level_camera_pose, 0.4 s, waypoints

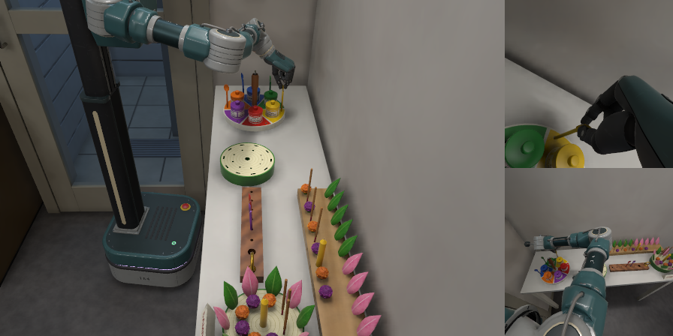R 122 710 1310, 4 100 -2, 99 -4 -10, 0, tips 15 40 124, 17 55 125, 7 45 63, -10 43 56, -22 42 51. Base. Camera 841, 1 64 77, 100 -2 0
R530677578504600498599496490000t500500500i500500500m500500500r500500500l500500500 B500500500

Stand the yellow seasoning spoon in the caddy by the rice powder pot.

R531679578501600498600499490000t501510496i501490496m500499500l501499500
